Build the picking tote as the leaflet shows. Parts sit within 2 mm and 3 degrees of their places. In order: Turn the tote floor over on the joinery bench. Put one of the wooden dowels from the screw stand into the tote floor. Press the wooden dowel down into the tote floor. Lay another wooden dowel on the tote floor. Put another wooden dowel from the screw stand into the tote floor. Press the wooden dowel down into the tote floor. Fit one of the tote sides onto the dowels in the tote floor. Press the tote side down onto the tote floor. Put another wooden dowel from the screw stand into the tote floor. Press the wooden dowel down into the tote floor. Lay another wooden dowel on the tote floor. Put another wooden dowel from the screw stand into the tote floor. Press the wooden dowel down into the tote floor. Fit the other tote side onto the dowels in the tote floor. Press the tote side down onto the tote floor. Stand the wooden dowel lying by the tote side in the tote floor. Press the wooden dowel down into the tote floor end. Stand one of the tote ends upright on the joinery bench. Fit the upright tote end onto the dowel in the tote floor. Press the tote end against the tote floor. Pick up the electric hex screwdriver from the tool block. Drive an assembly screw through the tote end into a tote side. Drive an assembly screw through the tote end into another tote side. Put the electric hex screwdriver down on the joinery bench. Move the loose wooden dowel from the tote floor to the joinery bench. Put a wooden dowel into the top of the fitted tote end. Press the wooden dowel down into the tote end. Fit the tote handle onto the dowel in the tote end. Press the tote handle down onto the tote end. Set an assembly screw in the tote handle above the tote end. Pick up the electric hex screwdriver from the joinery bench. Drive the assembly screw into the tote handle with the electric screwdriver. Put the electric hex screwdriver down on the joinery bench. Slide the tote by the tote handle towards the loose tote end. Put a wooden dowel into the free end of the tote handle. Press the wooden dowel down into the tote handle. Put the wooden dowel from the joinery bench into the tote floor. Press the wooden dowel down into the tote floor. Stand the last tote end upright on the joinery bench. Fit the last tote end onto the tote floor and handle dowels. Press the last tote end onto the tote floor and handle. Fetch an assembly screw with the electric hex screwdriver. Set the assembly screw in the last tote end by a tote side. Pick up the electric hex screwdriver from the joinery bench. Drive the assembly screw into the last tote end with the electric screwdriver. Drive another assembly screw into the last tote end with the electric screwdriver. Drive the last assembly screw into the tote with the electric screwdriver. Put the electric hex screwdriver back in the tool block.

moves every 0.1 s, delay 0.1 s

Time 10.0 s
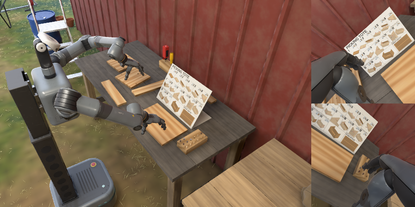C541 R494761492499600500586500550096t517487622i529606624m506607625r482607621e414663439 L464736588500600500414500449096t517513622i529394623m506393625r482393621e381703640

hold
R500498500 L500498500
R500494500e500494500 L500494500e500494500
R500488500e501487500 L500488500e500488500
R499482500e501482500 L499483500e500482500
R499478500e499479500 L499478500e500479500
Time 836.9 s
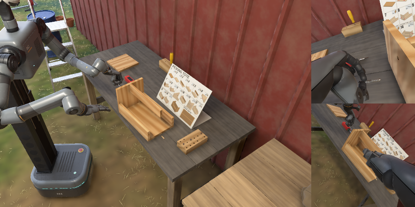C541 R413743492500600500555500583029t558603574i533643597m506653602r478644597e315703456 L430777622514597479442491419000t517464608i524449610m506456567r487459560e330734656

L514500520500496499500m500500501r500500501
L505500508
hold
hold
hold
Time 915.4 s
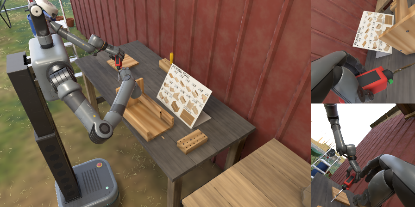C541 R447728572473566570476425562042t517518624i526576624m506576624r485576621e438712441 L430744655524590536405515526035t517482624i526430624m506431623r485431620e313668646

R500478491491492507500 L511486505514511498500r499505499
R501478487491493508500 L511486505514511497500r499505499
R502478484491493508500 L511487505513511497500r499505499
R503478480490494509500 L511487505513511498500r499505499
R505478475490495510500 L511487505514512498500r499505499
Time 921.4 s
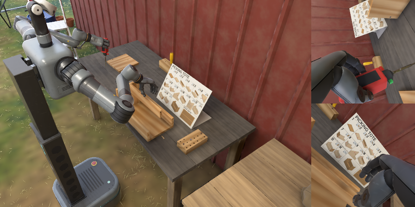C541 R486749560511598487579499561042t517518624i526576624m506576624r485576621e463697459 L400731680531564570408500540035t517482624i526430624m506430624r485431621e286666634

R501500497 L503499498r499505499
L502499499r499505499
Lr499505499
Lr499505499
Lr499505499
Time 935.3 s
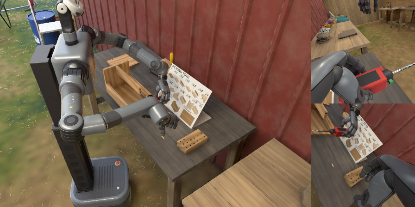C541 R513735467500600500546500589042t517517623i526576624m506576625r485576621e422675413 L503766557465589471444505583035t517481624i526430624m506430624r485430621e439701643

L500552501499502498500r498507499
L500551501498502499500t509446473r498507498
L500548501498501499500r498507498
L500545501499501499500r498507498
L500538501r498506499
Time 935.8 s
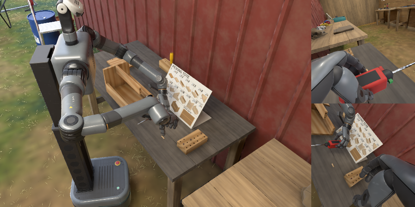C541 R513735467500600500546500589042t517517623i526576624m506576625r485576621e422675413 L503794557466589469447509584035t517481624i526430624m506430624r485431621e438714631

L500531500500500499500r498506499
L500525500500500499500r498506499
L500519500r498506499
L500513500r498506499
L500508500r498506499
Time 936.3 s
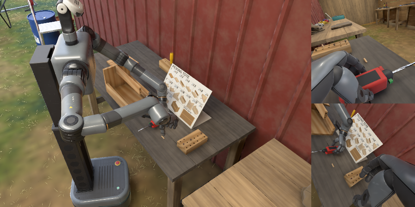C541 R513735467500600500545500589042t517517623i526576624m506576625r485576621e422675413 L503810557466589469448510585035t517481624i526430624m506430624r485430621e440721618

Lr498507498
Lr498507498
Lr498507499
Lr498506499
Lt507446473r498506499
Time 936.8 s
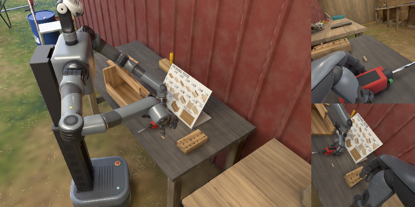C541 R513735467500600500545500589042t517517623i526576624m506576625r485576621e422675413 L503811557466589469448509585035t517481624i526430624m506430624r485431621e440721616

Lr498507498
L501499501r498507498
Lr498507498
Lr498507499
Lr498506499
Lr498507498
L500500500t507448476i498528489m500514495r500506498
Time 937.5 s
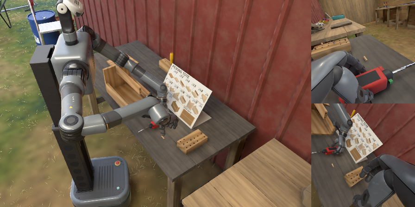C541 R513735467500600500545500589042t517517623i526576624m506576625r485576621e422675413 L503811557466589469448509585035t517481624i526430624m506430624r485430621e441721615

Lt503475494i500513497m500507498r499503499
Lt500501500i500500501m500500501r500500501
Lt500501500i500499500m500499500r500499500
Lt500501500i500499500m500499500r500498500
Lt500501499i500499499m500498499r500498500
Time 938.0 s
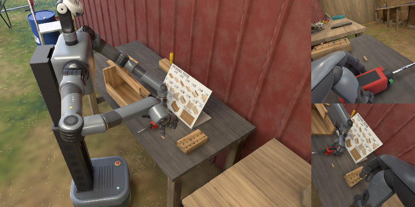C541 R513735467500600500545500589042t517517623i526576624m506576625r485576621e422675413 L504811557466589469448509585040t517484624i526427625m506428625r485429621e441721615

Lt500503499i500497499m500496499r500496500
Lt500507499i501491499m500490499r499492500
Lt500510500i502484500m500486500r499487500
Lr499488500
Li500495500m500495500
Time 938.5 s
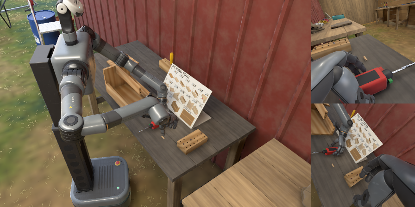C541 R513735467500600500545500589042t517517623i526576624m506576625r485576621e422675413 L503811557466589469448509585061t517492623i527414625m506415624r484418621e441721615

Lt500501500i500502500m500499500
hold
L500494501e501496508
L500485501e499493516
L500478500e497492521
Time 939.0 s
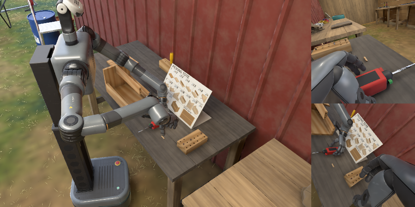C541 R513735467500600500545500589042t517517623i526576624m506576625r485576621e422675413 L504809557466589469448509585065t517494623i527413625m506413624r484413621e441720617

L499474500
L499472500
L500473500
L500481500
hold
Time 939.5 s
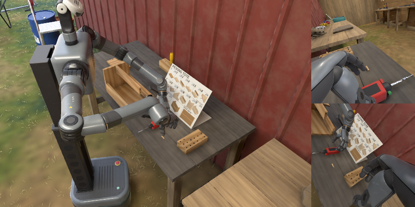C541 R513735467500600500545500589042t517517623i526576624m506576625r485576621e422675413 L504795557467589469448509585065t517494623i527413625m506413624r484413621e439715629

hold
L500500500
hold
L499495505501499499500
L498480518504498496500
L497466531507496494500
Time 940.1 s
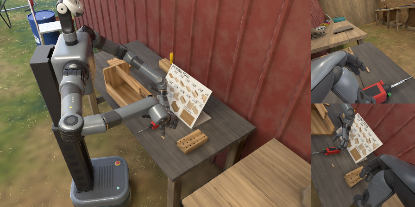C541 R513735467500600500545500589042t517517623i526576624m506576625r485576621e422675413 L503794558467589470447509585065t517494623i527413625m506413624r484413621e438715630

L495461535507495493500
L495460535507495493500e482467538
L496460535507495494500e482464534
L497461535507496494500
L496462534508496494500
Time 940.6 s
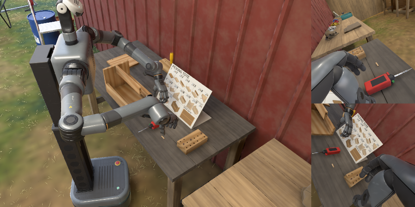C541 R513735468500600500545500589042t517517623i526576624m506576625r485576621e422675413 L502773577481596480441505581065t517494623i527413625m506413624r484413621e428698652

L496461534508495494500
L496461535507495494500
L496461536507496493500
L496461535508496493500
L497466530507496495500
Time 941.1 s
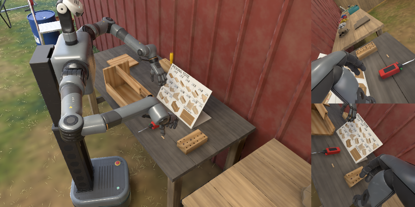C541 R513735467500600500545500589042t517517623i526576624m506576625r485576621e422675413 L500752596495600493435502576065t517494623i527413625m506413624r484413621e415680663

L498481516504497498500
hold
L501500500500500500500
hold
B500500502
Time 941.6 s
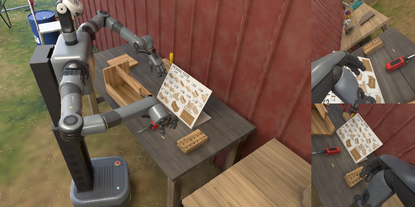C541 R513735467500600500545500589042t517517623i526576624m506576625r485576621e422675413 L499743604500600500431500573065t517494623i527413625m506413624r484413621e409671666

B498500509
B495500521
L499500501 B491500536
R499499502 L498500502 B488499548
B486499558
